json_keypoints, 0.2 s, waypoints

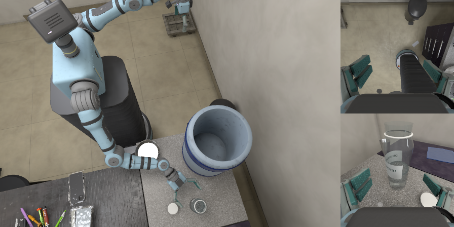R 405 -665 877, 47 -80 -38, -86 -51 0, 120. L 552 212 1173, 0 0 -100, 0 -100 0, 120. Camera 304 -638 2002, 8 37 -92, 98 -22 0
{"right": {"points": [348.2, -569.3, 923.0, 464.9, -629.0, 877.2, 344.5, -700.5, 877.5]}, "left": {"points": [552.6, 212.0, 1293.1, 552.2, 142.0, 1173.1, 552.3, 282.0, 1173.1]}}

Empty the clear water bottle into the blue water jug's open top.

{"right": {"points": [364.1, -598.6, 919.1, 478.6, -659.9, 874.3, 363.4, -728.3, 873.7]}, "left": {"points": [552.7, 211.9, 1293.0, 552.3, 141.9, 1172.9, 552.3, 281.9, 1173.0]}}
